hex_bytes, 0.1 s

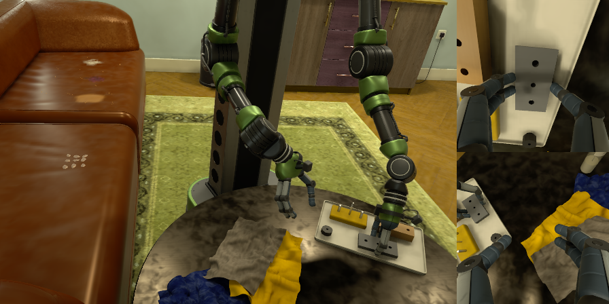R 257 650 784, 35 82 -45, -79 0 -62, 70, tips 0 -44 145, 12 43 146, -12 43 146. L 521 784 804, 0 100 1, -31 1 -95, 53, tips 0 36 145, 12 -35 146, -12 -34 146. Base. Camera 1284, 5 53 85, 100 -9 0

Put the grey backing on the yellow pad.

8008008008008008007118008008008008008008008008007F77F7725800800800B11800800800800800800800800800800800800
